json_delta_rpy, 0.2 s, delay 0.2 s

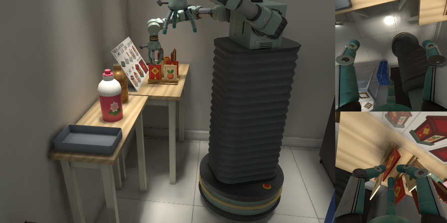R 491 -446 888, 0 0 -100, -34 -94 0, 28, tips 0 -22 147, 19 11 146, -19 11 146. L 448 69 1202, 0 0 -100, 0 -100 0, 142, tips 0 82 147, 71 -41 147, -71 -41 147. Base. Camera 762 1428 1465, -17 -88 -45, -98 19 -2

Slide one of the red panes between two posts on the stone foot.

{"right": {"position": {"x": 0.0, "y": 0.0, "z": -0.8}, "grip": 0.19}}
